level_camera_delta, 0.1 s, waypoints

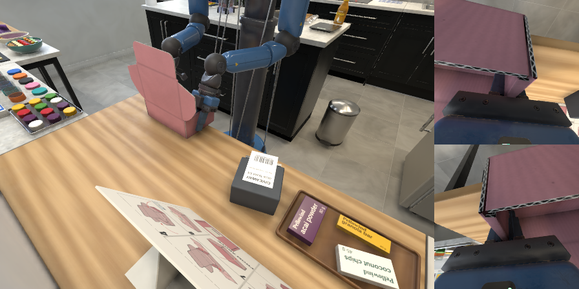R -236 460 748, -30 88 -36, 77 0 -64, 14. L -66 467 606, -30 89 -35, 77 0 -64, 14. Base. Camera 1293, 1 68 74, 100 -2 0

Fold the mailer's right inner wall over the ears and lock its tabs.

R499500499500500500498 L502504499499500501498 B500500500
